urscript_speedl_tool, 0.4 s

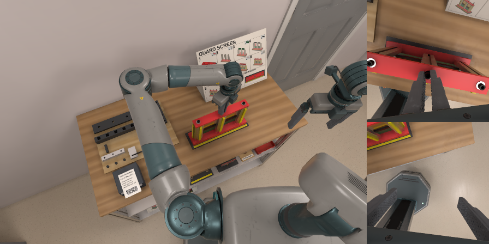R 435 706 352, 0 100 0, 100 0 -1, 128. L 155 874 513, 0 100 0, 71 0 70, 11. Base. Camera 1084, -3 89 46, 100 3 0

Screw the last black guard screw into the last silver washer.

speedl(in_tool([0.000, 0.000, 0.000, 0.00, 0.00, 0.00]), a=5) # right
rq_move(0) # right
speedl(in_tool([-0.001, 0.000, 0.000, 0.00, -0.01, 2.07]), a=5) # left
rq_move(255) # left
set_base([0.000, 0.000, 0.000])
